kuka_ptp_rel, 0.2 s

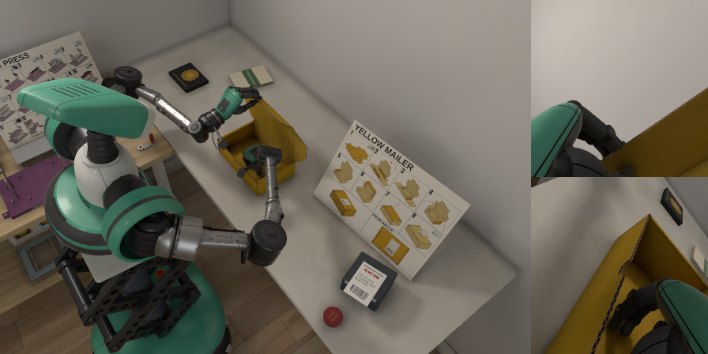R joints 75 36 -81 93 88 -51 -43, 505 -2 818, 16 2 -99, 0 100 2, 27, tips 16 28 124, 23 69 124, 6 70 125, -10 40 65, -22 39 58. L joints 76 45 -88 123 -40 -80 96, 571 74 1063, 95 -1 -31, -31 0 -95, 0, tips 15 -38 123, 22 -52 125, 7 -51 125, -10 -42 56, -22 -42 51. Torso joints 221. Base. Camera -42 -839 2061, 35 50 -79, 81 -58 -1

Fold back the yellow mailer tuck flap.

R: PTP_REL {A1 -0.04, A2 0.01, A3 -0.01, A4 -0.02, A5 0.01, A6 0.03, A7 -0.05}
R: GRIP(30.7)
L: PTP_REL {A1 -2.28, A2 -1.22, A3 -3.24, A4 -3.69, A5 -12.14, A6 -2.27, A7 5.37}
